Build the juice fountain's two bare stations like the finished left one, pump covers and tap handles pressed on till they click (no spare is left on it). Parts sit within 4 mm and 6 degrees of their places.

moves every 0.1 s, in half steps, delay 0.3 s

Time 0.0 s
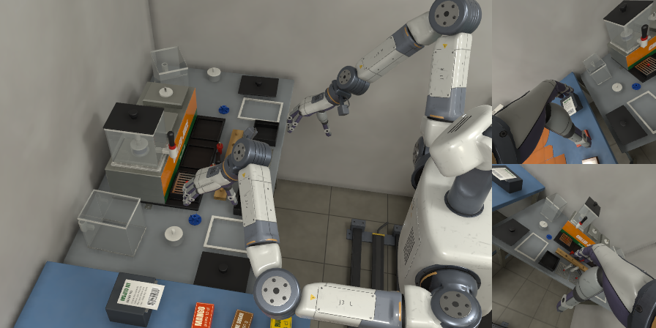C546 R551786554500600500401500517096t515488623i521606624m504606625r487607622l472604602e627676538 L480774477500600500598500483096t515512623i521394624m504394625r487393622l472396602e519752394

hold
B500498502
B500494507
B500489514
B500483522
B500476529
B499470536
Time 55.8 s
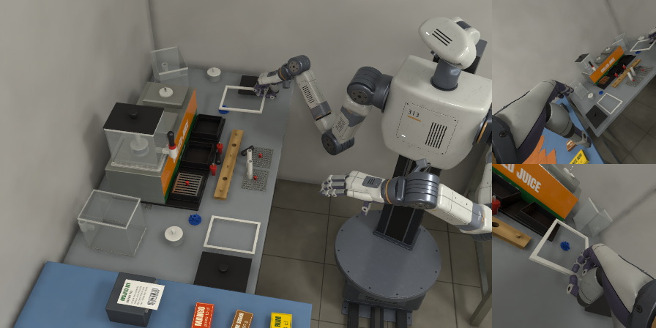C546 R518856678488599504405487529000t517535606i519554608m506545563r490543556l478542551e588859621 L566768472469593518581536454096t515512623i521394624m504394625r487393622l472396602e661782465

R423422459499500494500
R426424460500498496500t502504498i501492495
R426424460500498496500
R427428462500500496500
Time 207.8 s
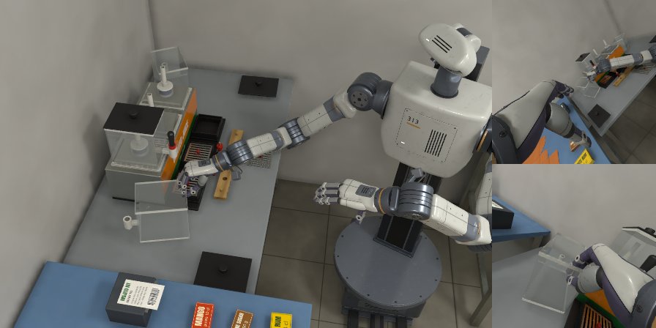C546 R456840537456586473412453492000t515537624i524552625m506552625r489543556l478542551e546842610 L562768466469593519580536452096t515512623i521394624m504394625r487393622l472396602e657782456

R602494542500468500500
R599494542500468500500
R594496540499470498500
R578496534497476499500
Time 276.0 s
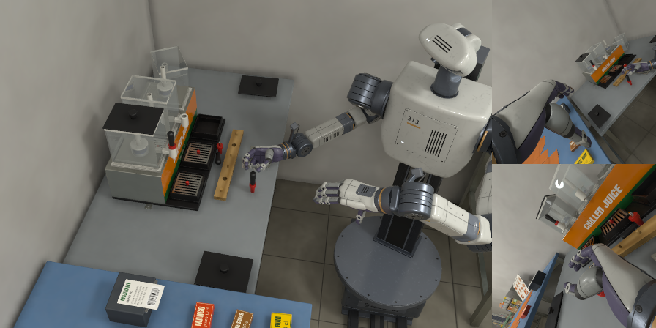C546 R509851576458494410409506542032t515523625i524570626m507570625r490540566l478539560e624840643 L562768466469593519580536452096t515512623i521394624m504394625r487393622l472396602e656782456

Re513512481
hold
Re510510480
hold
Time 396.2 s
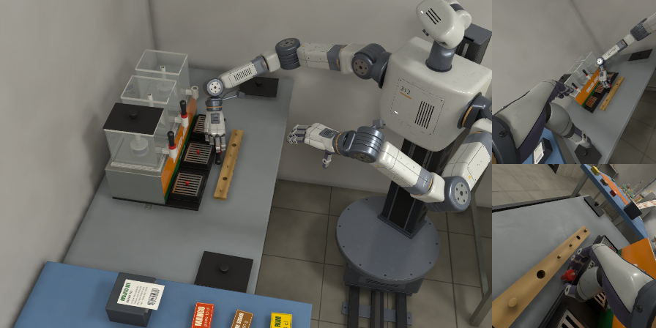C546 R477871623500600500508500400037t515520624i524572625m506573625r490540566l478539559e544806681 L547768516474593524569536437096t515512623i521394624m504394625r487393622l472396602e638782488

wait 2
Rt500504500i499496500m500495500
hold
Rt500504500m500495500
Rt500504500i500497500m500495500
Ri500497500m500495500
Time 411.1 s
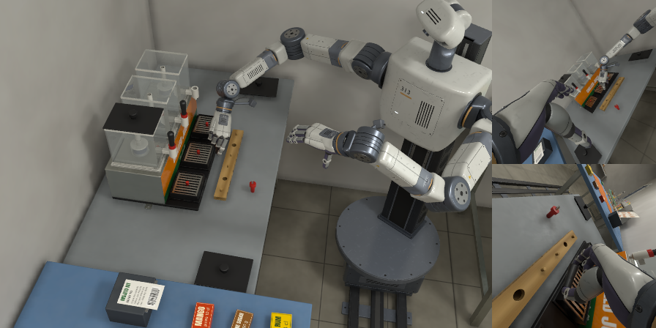C546 R478863613472596493504494400033t516514624i515580625m506545563r490542556l478541551e549799690 L547768516474593524569536437096t515512623i521394624m504394625r487393622l472396602e638782488

R572534484498502532500
R577538481497502535500t499509500
R577540481497502535500
R577540481497502535500
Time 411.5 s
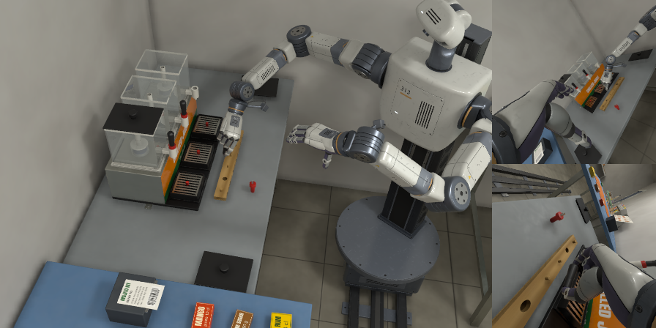C546 R486864611459591493503494400033t516514624i515580625m506545563r490543556l478542551e557801696 L547768516474593524569536437096t515512623i521394624m504394625r487393622l472396602e638782488

R565532483497502530500
R549524486499502525500
R527514492499502516500
R514508496
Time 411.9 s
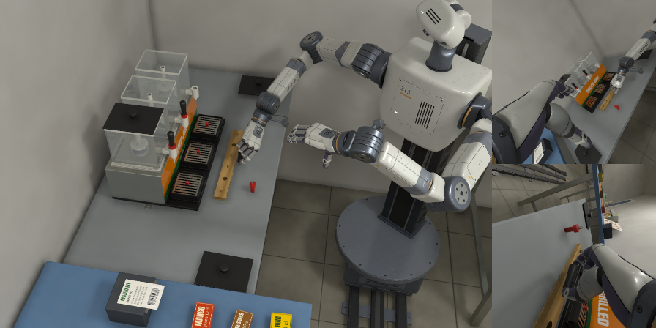C546 R500871608439579492503492400034t515514625i515580625m506545563r490543556l478542551e573815700 L547768516474593524569536437096t515512623i521394624m504394625r487393622l472396602e638782488

hold
hold
hold
hold
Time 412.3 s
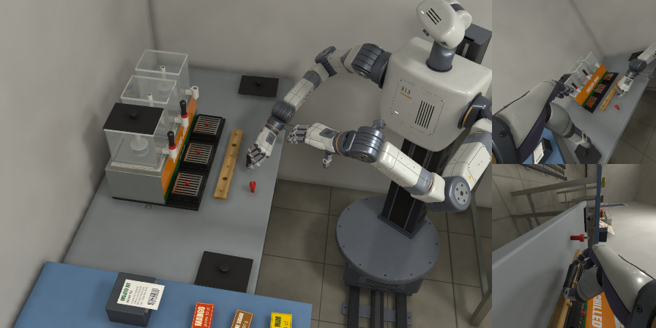C546 R507874605430571492502491400033t514514625i515580625m506545563r490543556l478542551e587827698 L547768516474593524569536437096t515512623i521394624m504394625r487393622l472396602e638782488

hold
R500512500503498501500
R500522500
R500524500
R500520500502500499500
R502514499
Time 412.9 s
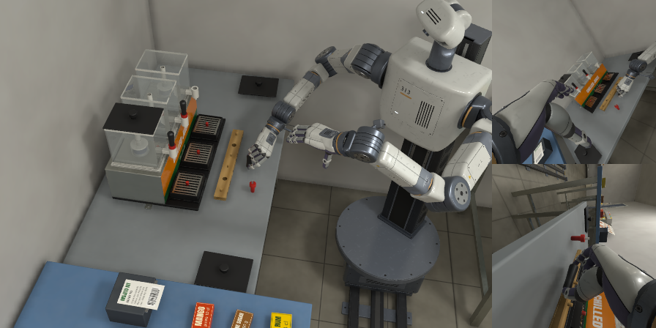C546 R507875605430571492503492400033t514514625i515580625m506545563r490543556l478542551e586827698 L547768516474593524569536437096t515512623i521394624m504394625r487393622l472396602e638782488

R500508500
hold
R500504500t502509499
hold
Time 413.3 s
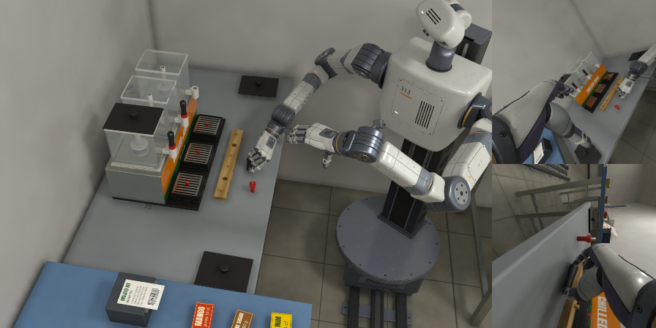C546 R507879605430571493503493400033t514514625i514580625m506545563r490543556l478542551e586828697 L547768516474593524569536437096t515512623i521394624m504394625r487393622l472396602e638782488

hold
hold
R500502500500500500500t501505500i501496500
Rt499500500i500499500
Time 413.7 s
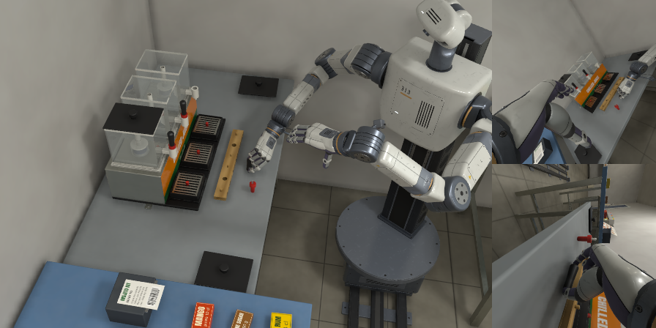C546 R507879605430571493503493400034t514514624i514580625m506545563r490543556l478542551e586828697 L547768516474593524569536437096t515512623i521394624m504394625r487393622l472396602e638782488

Rt500498500i500502500
Rt500496500i500504500
Rt501492500i500508500m500499503r500499502l500499502
Rt502492500i501507500m500499506r500497503l500499504
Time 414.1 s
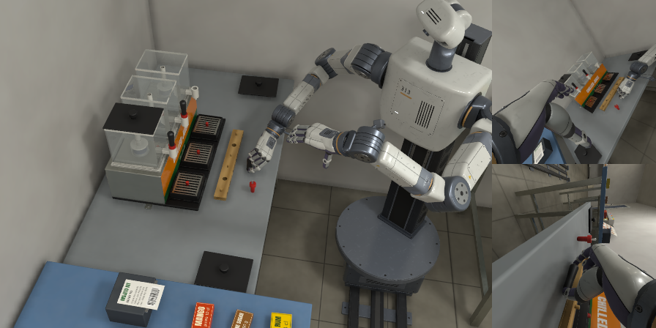C546 R507879605429571493503493400034t514513625i514581625m506545563r490543556l478542551e586828697 L547768516474593524569536437096t515512623i521394624m504394625r487393622l472396602e638782488

Rt502492500i501504500r500499505l500499503
Rm500500506r500499503l501499505
Rt503496499m500500506r500501505
Rm500500505r500499505l501499504
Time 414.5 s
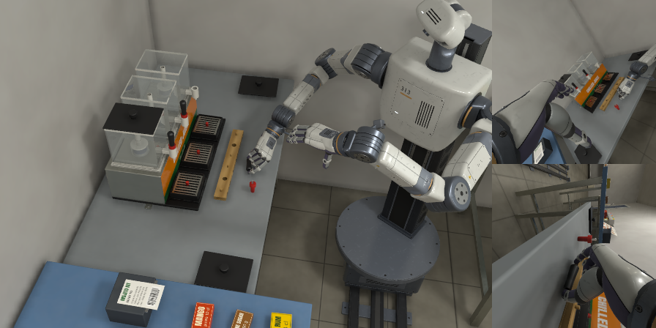C546 R507879605430571493503493400044t513507624i514588625m506544565r490542557l478541553e586828697 L547768516474593524569536437096t515512623i521394624m504394625r487393622l472396602e638782488

R500498500t503499500r500499505
R500484500
R500470500t503501500m500500501l500500501
R498472501t500503500
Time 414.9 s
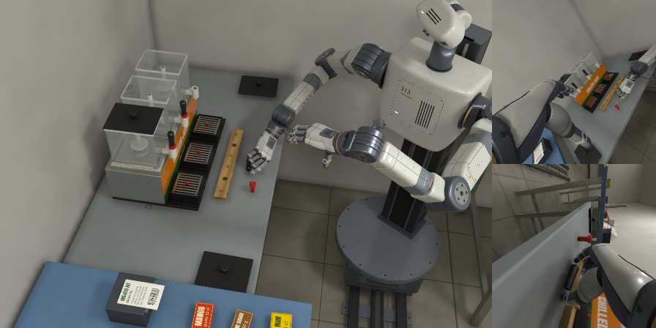C546 R507879605430571493503493400048t514503624i515589625m506543573r490541563l479539558e586828697 L547768516474593524569536437096t515512623i521394624m504394625r487393622l472396602e638782488

R500484500t499503500
hold
hold
hold
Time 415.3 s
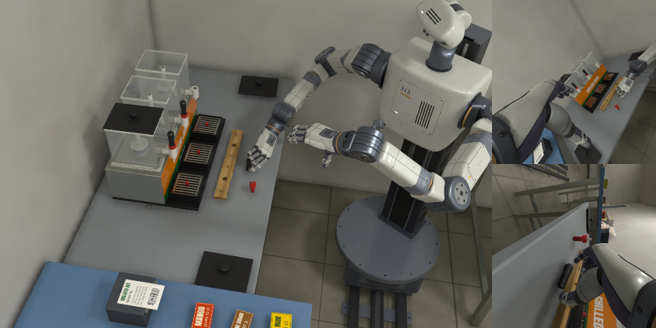C546 R507875605430571493503493400048t517503624i515589625m506543574r490540566l479539560e586827698 L547768516474593524569536437096t515512623i521394624m504394625r487393622l472396602e638782488

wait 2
R500494500 L500496500
R500482500e502484499 L500482500e500482500
R500464500e502466499 L500464500e500464500
R500450500e500452500 L500448500e500450500
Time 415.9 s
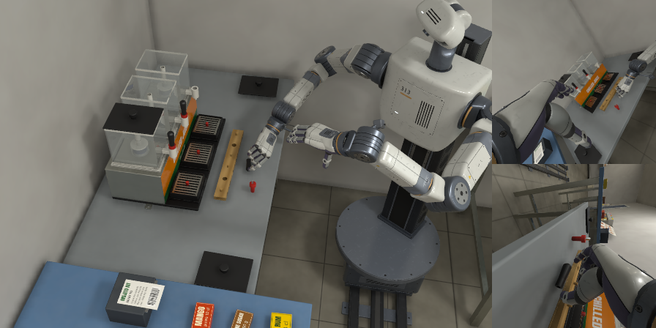C546 R507874605430571493503493400046t516505624i515589625m506543574r490540566l479539560e586826698 L547768516474593524569536437096t515512623i521394624m504394625r487393622l472396602e638782488

R502444499e499450503 L500444500e498448501
R500448500e499452503 L500448500e498450501
R500452500e500454500 L500454500e500454500
R498464501e501458497 L500464500e504462498
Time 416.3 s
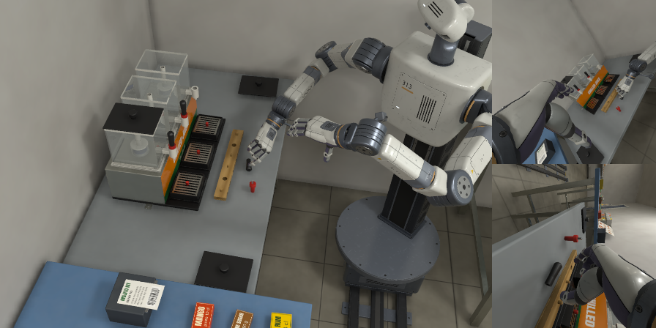C546 R507866605430571493503493400046t516505624i515589625m506543574r490540566l479539560e586821698 L547760516473593524569536437096t515512623i521394624m504394625r487393622l472396602e638776488

R500480500e503470496 L500480500e504476498
hold
hold
hold
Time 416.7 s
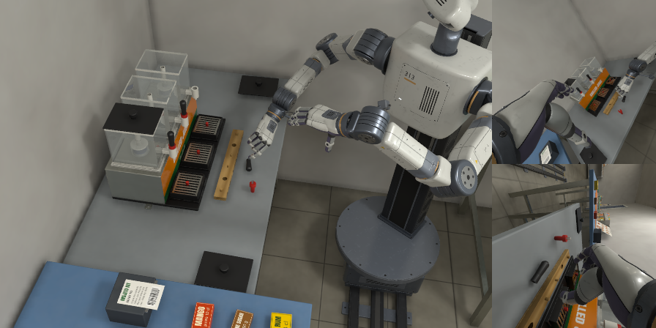C546 R507858605430571493503493400046t516505624i515589625m506543574r490540566l479539560e586812698 L547752516474593524569536437096t515512623i521394624m504394625r487393622l472396602e638767488

L500498500
hold
B502501503
B509506515
B519513534
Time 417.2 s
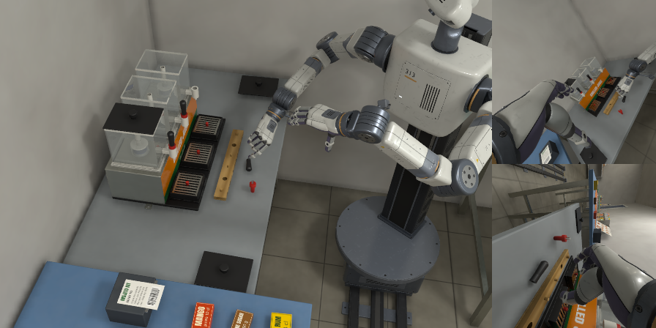C546 R507858605430571493503493400046t516505624i515589625m506543574r490540566l479539560e586810698 L547752516474593524569536437096t515512623i521394624m504394625r487393622l472396602e638766488

B529518549
R502500490503500501500 B534519555
R500500496 B532517552
B524511538
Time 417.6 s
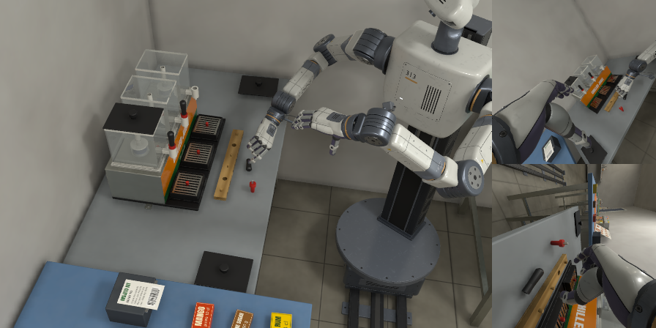C546 R506858595430571489508492401046t516505624i515589625m506543574r490540566l479539560e581810690 L551751508473594522572535440096t515512623i521394624m504394625r487393622l472396602e643765482

B512505519
hold
hold
hold
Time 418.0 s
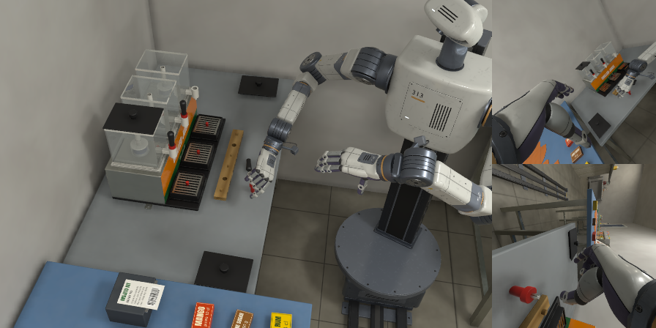C546 R507858556432571480522494403046t516505624i515589625m506543574r490540566l479539560e567810663 L563752475469593520580536452096t515512623i521394624m504394625r487393622l472396602e658766467

hold
hold
hold
hold
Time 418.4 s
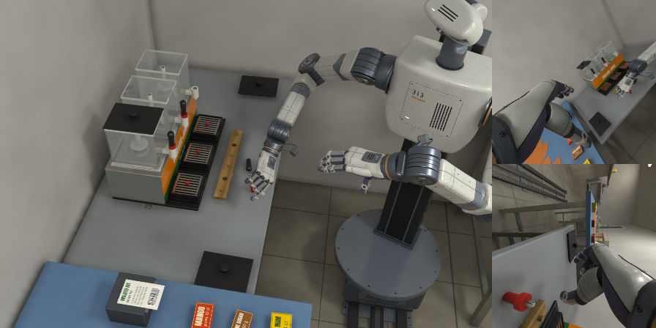C546 R507857556432570479523493403046t516505624i515589625m506543574r490540566l479539560e566810662 L564751476469593518580536452096t515512623i521394624m504394625r487393622l472396602e658766466

hold
Rt499499500i501501500m500500502
Rt499494501i503507501m499503518
Rt500488500i506513500m499522540
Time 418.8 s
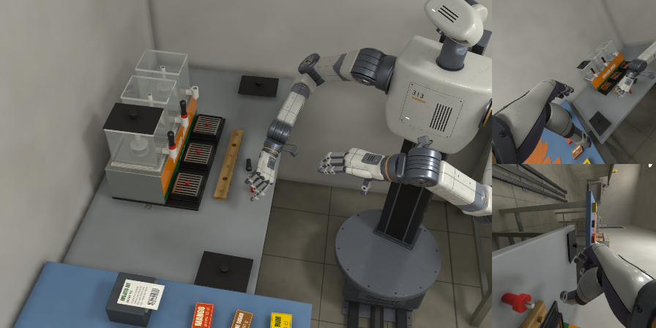C546 R507857556432570479523494403046t516505624i515589625m506543574r490540566l479539560e566810662 L564752476469593519580536452096t515512623i521394624m504394625r487393622l472396602e659766466

Rt500485499i506515499m500545545
Rt500489498i506510498m501554533
Rm501541512
Rm501524502
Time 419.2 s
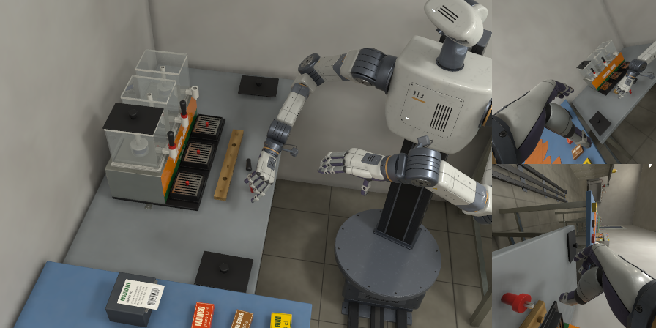C546 R507857555432570479523494403057t515499625i518596626m505546593r490540566l479539560e566810662 L564752475469593519580536452096t515512623i521394624m504394625r487393622l472396602e659765466

Rt500499500
hold
hold
R499502507498508496500t500506502i500499500m500497500
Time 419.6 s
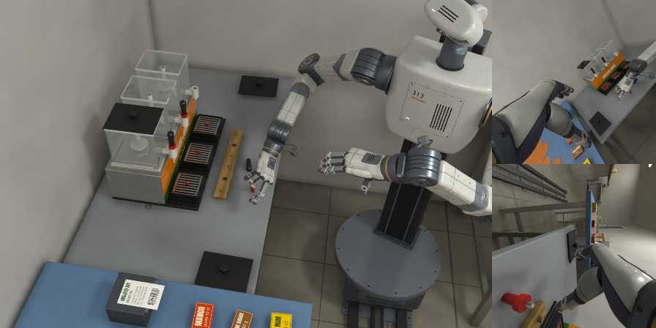C546 R507857555432570479523494403096t515488623i523602625m506601625r490540566l479539560e566810662 L564752475469593519580536452096t515512623i521394624m504394625r487393622l472396602e659765466

R499504516494516492500t500512502i500491500m500488500
R500504524492524488500t500511501
R499504531490530485500t500511500m500489500
R498504534490534483500t500509499i501493499m500488500
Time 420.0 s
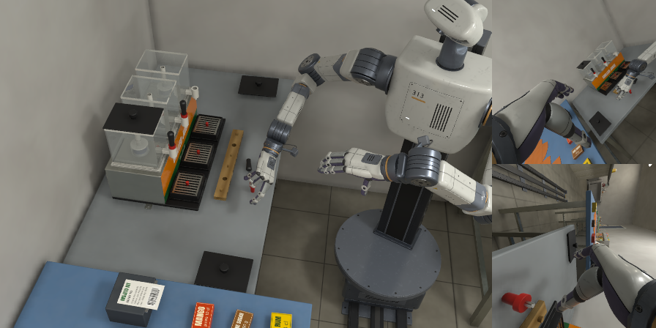C546 R507858556432571480521493403096t515489623i523601626m506605625r490540566l479539560e567811662 L564752475469593519580536452096t515512623i521394624m504394625r487393622l472396602e659765466

R497506535490536483500t500510500i500490500m500488500
R498506534490536483500t500512500i500489500m500488500
R498506534488538484500t500512500i500489500m500488500
R497506535488536484500t500510500i500489500m500488500
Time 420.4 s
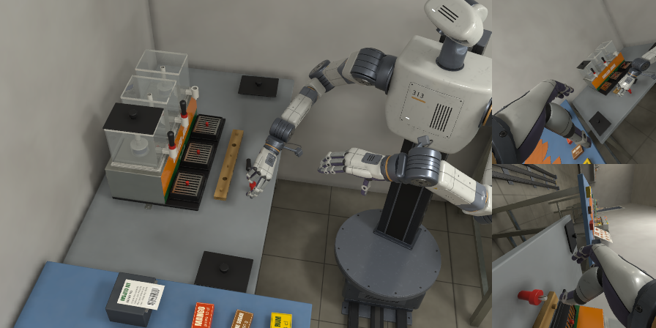C546 R507859562437577488501486401073t515503625i523591626m506591626r490540566l479539560e578818661 L564752476469593519580536452096t515512623i521394624m504394625r487393622l472396602e659765466

R497508535490536483500t500509500i500494500m500495500
R497506535490536483500t500502500i500494500m500496500
R497506535490536483500t500503500
R497506537490536483500i500497499m500497499
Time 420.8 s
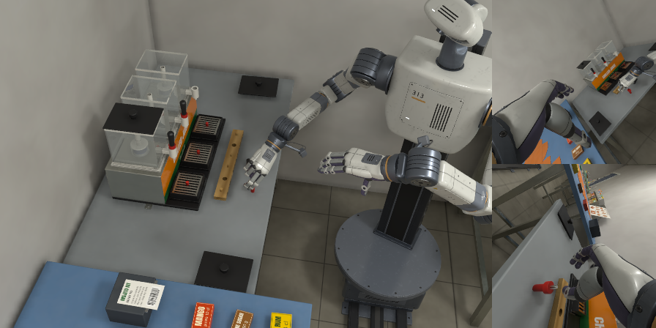C546 R507860569444583496475479406044t515517625i524577626m506575626r490540566l479539560e592825656 L564752475469593519580536452096t515512623i521394624m504394625r487393622l472396602e659766466

R497506537490536483500t501507499i500496499m500496499r500500498l500500498e533520471
R497508537490536483500t500502500i500499500m500499500r499500500l501500500e517506490
R495506536490536483500i500501500m500501500r500500501e504498503
R495506536490536483500r500500501l500500501e502496504
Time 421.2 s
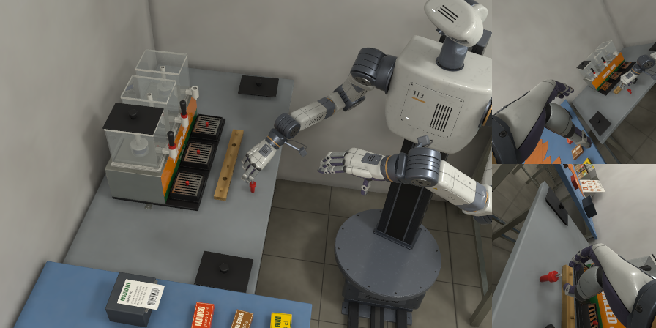C546 R506862576455589502450477417035t515521625i524571626m506571625r490540566l479539560e601831649 L564752475469593519580536452096t515512623i521394624m504394625r487393622l472396602e659765466

R496506537490536483500i500501500m500501500e502498504
R496508537490536483500e502498504
R496508537490536483500e497496508
R496506537490536483500e500502500
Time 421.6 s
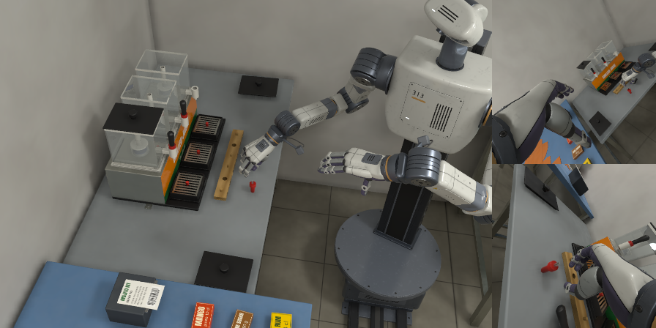C546 R506863584467594505428478433032t515523625i524571625m506571625r490540566l479539560e603832648 L564752476469593519580536452096t515512623i521394624m504394625r487393622l472396602e659765466

R496506539490536483500e505506491
R497506537490534483500e497502499
R497508537490534483500e493498503
R496508537490536483500e496504495
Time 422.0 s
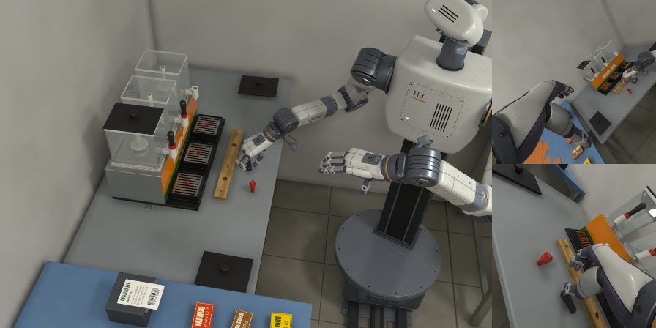C546 R506865591480598504412484455033t515523625i524571625m506571625r490540566l478539560e603831649 L564752475469593519580536452096t515512623i521394624m504394625r487393622l472396602e659766466

R496508537488536484500
R498506532490530485500
R499504525492522488500
R498502514497514493500
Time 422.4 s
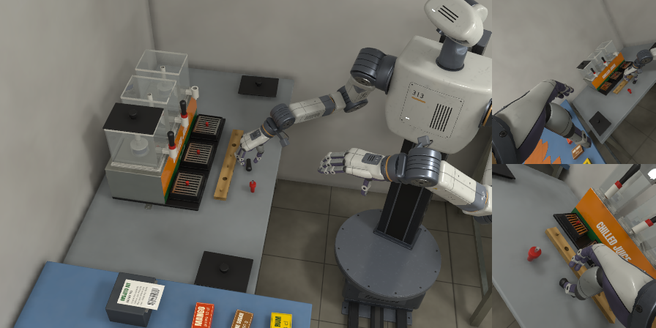C546 R506866599492600500403492478033t515523625i524571625m506571625r490540566l478539560e603832648 L564752475469593519580536452096t515512623i521394624m504394625r487393622l472396602e659765466

hold
hold
R500500500
hold
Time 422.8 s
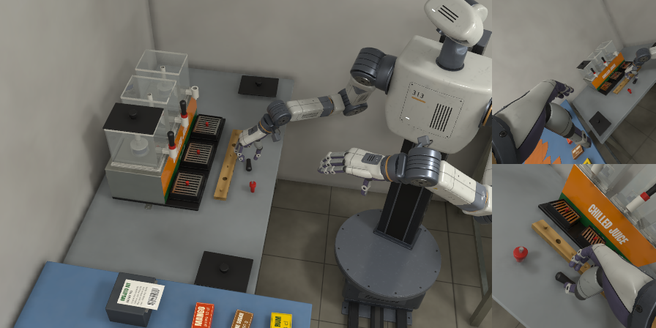C546 R506867604500600495400500495033t515523625i524571625m506571625r490540566l478539560e603833645 L564752475469593519580536452096t515512623i521394624m504394625r487393622l472396602e659765466

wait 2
R499520503498502501500e501494511
R497542504496504500500e502488519
R499556503e505492511
R500552500e508500498
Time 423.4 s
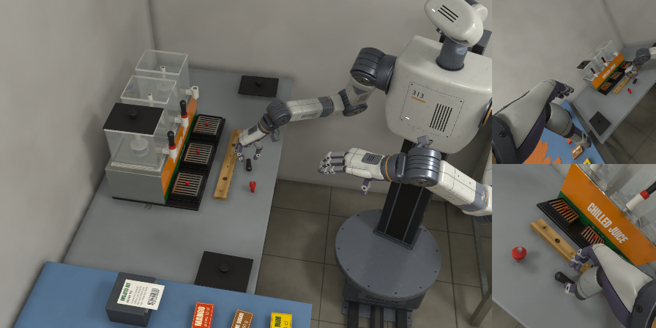C546 R505868604500600495400500496033t515523625i524571625m506571625r490540566l478539560e602833645 L564752476469593519580536452096t515512623i521394624m504394625r487393622l472396602e659765466

R500536500
R500518500
hold
R500502500
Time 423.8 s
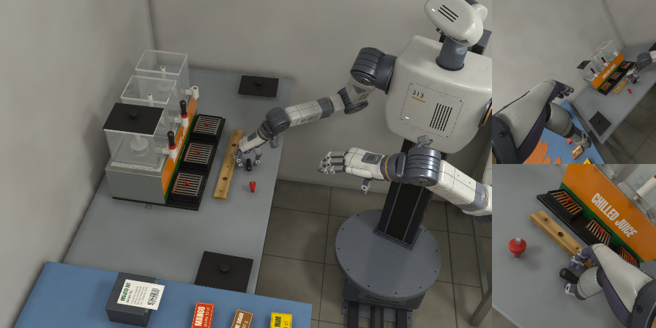C546 R505878604500600493400500498033t515523625i524571625m506571625r490540566l478539560e603832647 L564752476469593519580536452096t515512623i521394624m504394625r487393622l472396602e659765466

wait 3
Rt500506500i500495500m500495500
hold
hold
Rt500505500i500495500m500495500
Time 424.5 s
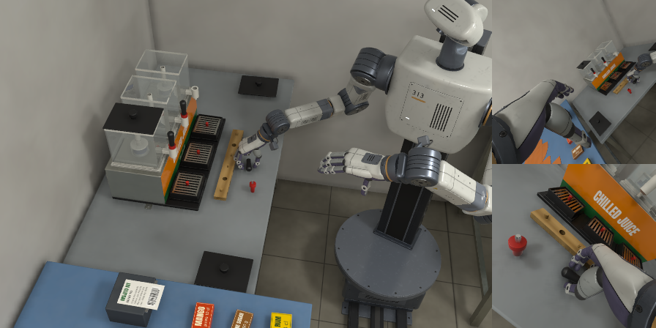C546 R505879604500600493400500498033t515523625i524571625m506571625r490540566l478539560e603833646 L564752475469593519580536452096t515512623i521394624m504394625r487393622l472396602e659765466

Rt500504500i500495500m500495500
Rt500504500i500495500
Rt500500499i500501500
Rt500506498i500498499r500500499
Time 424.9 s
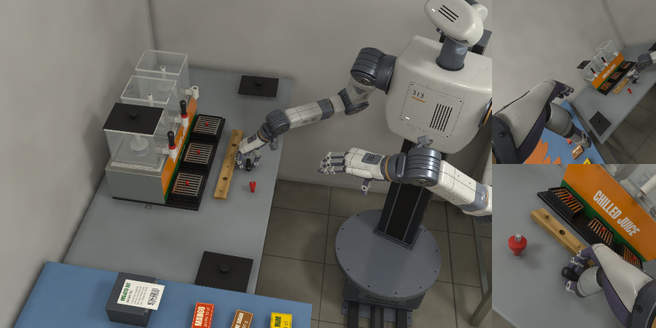C546 R505879604500600493400500498021t515529625i524566625m506565625r490540566l478539560e603833646 L564752475469593519580536452096t515512623i521394624m504394625r487393622l472396602e659765466

Rt501512496i499495498m500496498r500500497l501500497
Rt501516496i499492498m500494498
R500492500m500494497r500500497
R500478500r500500497l501501497
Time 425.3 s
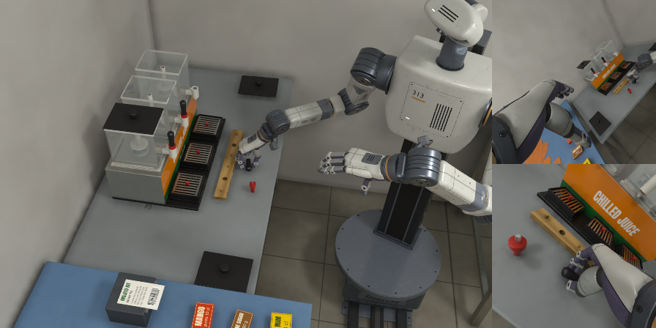C546 R505879604500600493400500498018t515530624i524564626m506563625r490540566l478539560e603833646 L564752475469593519580536452096t515512623i521394624m504394625r487393622l472396602e659765466

R500466500
R500466500t502513496r500500497
R502474499r500500497l500500498
R500486500
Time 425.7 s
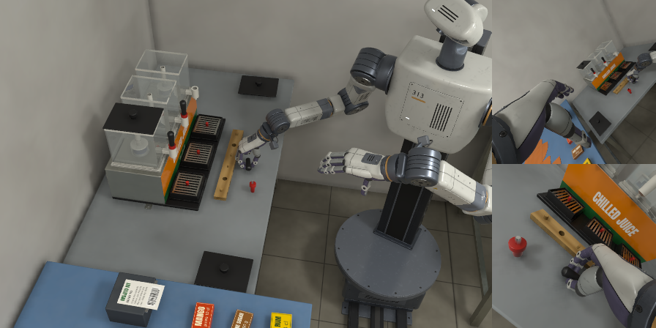C546 R505877604500600493400500498016t515532624i524563625m507563625r490540562l479539556e603832647 L564752475469593519580536452096t515512623i521394624m504394625r487393622l472396602e659765466

R500496500r500501497l500500498
hold
hold
R500498496493500499500r499501499l500501499
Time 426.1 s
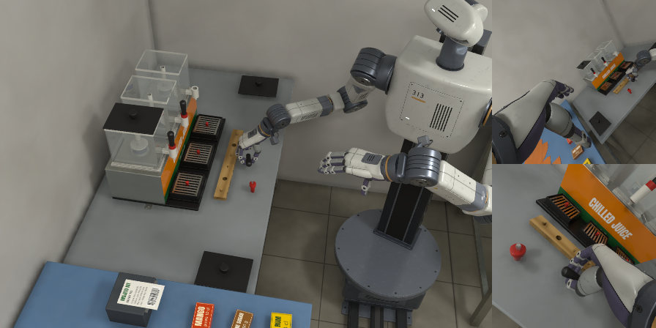C546 R505872604500600493400500498016t515532624i524563625m507563625r490540559l479540553e602832648 L564752476469593519580536452096t515512623i521394624m504394625r487393622l472396602e659765466

R498494490483498497500
R498490486473496495500
R496486482466494494500r500501499l500501499
R495486480463494493500
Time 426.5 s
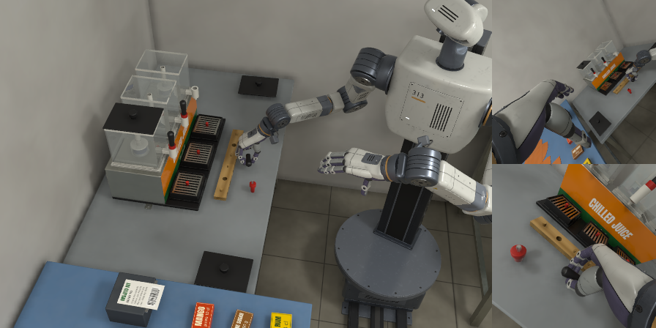C546 R505872603501599490400500498016t515532624i524563625m507563625r490541557l479541552e602832648 L564752475469593519580536452096t515512623i521394624m504394625r487393622l472396602e659765466

R494486478463494491500
R496486478461494492500
R496486478461494492500
R496486478461494492500
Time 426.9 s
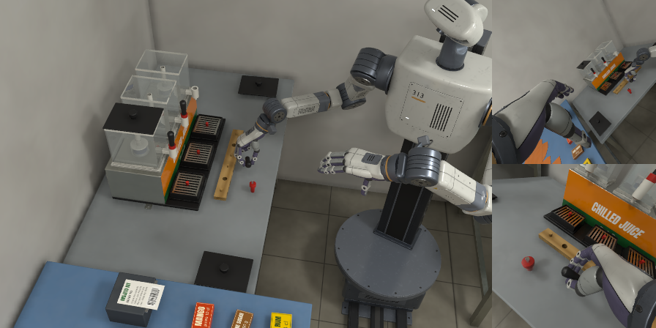C546 R505869599506595468400504493016t515532624i524563625m507563625r490542556l478542551e601830650 L564752476469593519580536452096t515512623i521394624m504394625r487393622l472396602e659765466

R495486476461494492500
R495488476461494492500
R495488476461494492500
R495488476461494492500
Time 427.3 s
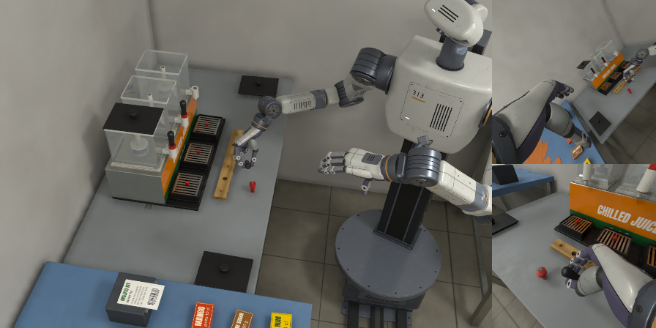C546 R504866594513582445401507488016t515532624i524563625m507563625r490542556l478542551e600829652 L564752476469593519580536452096t515512623i521394624m504394625r487393622l472396602e659765466

R497488475461494492500
R497488475461494492500
R497490475461494492500
R495490476461494492500
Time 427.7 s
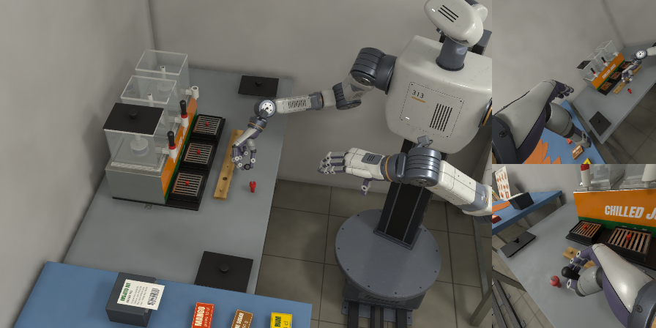C546 R503863588519564426402508481016t515532624i524563625m507563625r490542556l478542551e597830650 L564752476469593519580536452096t515512623i521394624m504394625r487393622l472396602e659765466

R494490474461494492500
R496488473462494494500
R496488473462494494500
R496490473461494492500
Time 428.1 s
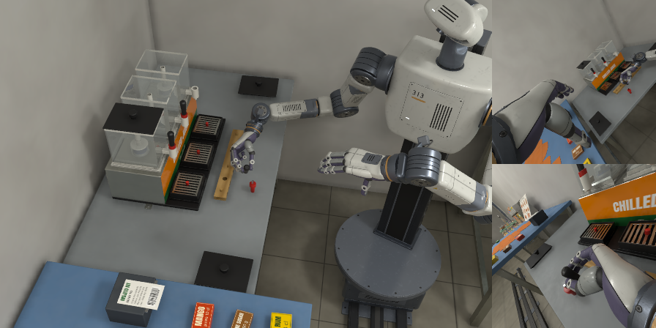C546 R503860582526541412403507475016t515532624i524563625m507563625r490542556l478542551e595834643 L564752476469593519580536452096t515512623i521394624m504394625r487393622l472396602e659765466

R497492475463494491500
R498492477468494493500
R498494481475496494500
R498504487483498497500
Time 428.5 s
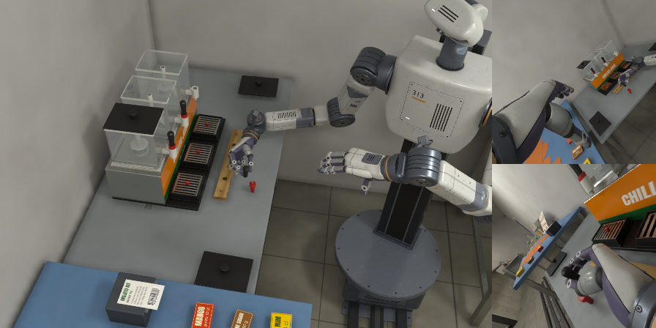C546 R502856577531515406405504470016t515532624i524563625m507563625r490542556l478542551e591838635 L564752476469593519580536452096t515512623i521394624m504394625r487393622l472396602e659765466

R499514494490498498500
R498514496
R499510498
R500506500
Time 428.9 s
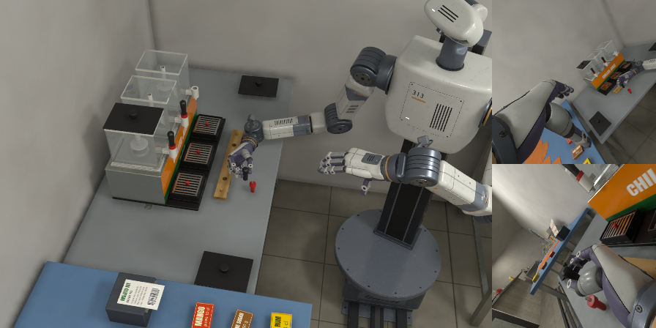C546 R502856573533499406406502467016t515532624i524563625m507563625r490542556l478542551e588840629 L564752475469593519580536452096t515512623i521394624m504394625r487393622l472396602e659765466

hold
hold
hold
hold
